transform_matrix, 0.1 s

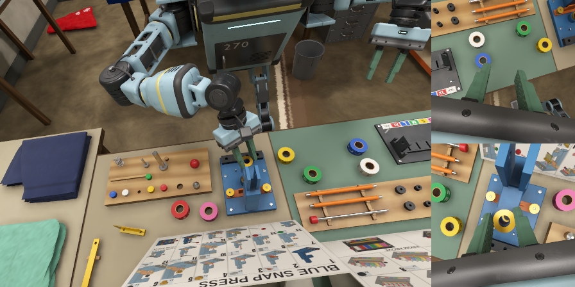R 586 -97 173, 41 21 -89, 46 -89 1, 30. L 449 280 274, 46 -25 -85, -47 -88 1, 36. Base. Camera 876 -165 734, -54 -2 -84, 11 99 -9
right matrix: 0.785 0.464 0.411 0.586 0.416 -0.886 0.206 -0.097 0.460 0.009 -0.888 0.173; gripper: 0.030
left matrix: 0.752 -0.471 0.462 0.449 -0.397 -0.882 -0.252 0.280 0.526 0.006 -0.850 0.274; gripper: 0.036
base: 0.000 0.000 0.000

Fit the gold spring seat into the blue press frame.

right matrix: 0.782 0.463 0.417 0.588 0.414 -0.886 0.208 -0.096 0.466 0.010 -0.885 0.169; gripper: 0.021
left matrix: 0.751 -0.471 0.462 0.448 -0.398 -0.882 -0.253 0.280 0.527 0.006 -0.850 0.274
